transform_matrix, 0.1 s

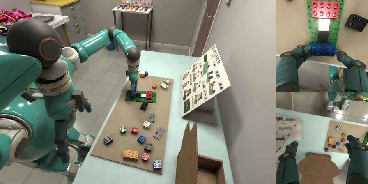R 311 -231 1117, 0 0 -100, 0 100 0, 126, tips 0 -75 146, 12 74 147, -12 74 147. L 436 227 864, 0 1 -100, -6 -100 -1, 58, tips 0 41 145, 12 -34 146, -12 -34 146. Base. Camera 475 -449 1454, -1 74 -67, 100 3 2
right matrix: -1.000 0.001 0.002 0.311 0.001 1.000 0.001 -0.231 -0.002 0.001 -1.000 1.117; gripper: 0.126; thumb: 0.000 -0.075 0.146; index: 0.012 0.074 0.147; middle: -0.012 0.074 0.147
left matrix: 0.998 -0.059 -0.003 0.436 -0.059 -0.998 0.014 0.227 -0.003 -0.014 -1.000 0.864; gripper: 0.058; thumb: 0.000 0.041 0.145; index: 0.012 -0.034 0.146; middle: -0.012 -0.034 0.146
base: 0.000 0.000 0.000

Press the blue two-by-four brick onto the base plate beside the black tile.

left matrix: 0.998 -0.068 0.000 0.436 -0.068 -0.998 0.006 0.228 0.000 -0.006 -1.000 0.860; gripper: 0.043; thumb: 0.000 0.015 0.140; index: 0.012 -0.015 0.142; middle: -0.012 -0.014 0.142
